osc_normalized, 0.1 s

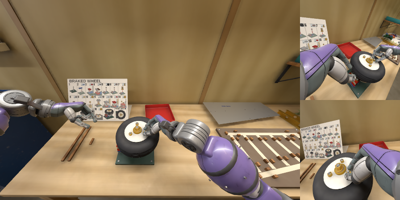R 456 20 994, 5 72 -70, 100 -8 0, 2, tips 14 34 123, 16 59 124, 7 43 68, -10 40 60. L 454 247 1046, -32 -67 -67, -90 43 0, 9, tips 15 -30 125, 15 -64 125, 6 -44 74, -10 -40 66. Base. Head 0 34. Camera 164 0 1358, 83 0 -56, 0 -100 0

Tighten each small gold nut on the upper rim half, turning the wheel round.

[0.000, 0.004, 0.003, -0.002, 0.000, 0.095, 0.91, -0.002, -0.008, 0.001, -0.006, 0.007, 0.002, 0.000, 0.006, 0.007, 0.000, 0.000, 0.000, 0.000, 0.000, 0.000, 0.000, 0.000, 0.000, 0.81, 0.000, 0.000, 0.000, 0.000, 0.000, 0.000, 0.000, 0.000, 0.000, 0.000, 0.000, 0.000, 0.000, 0.000, 0.000, 0.000, 0.000]
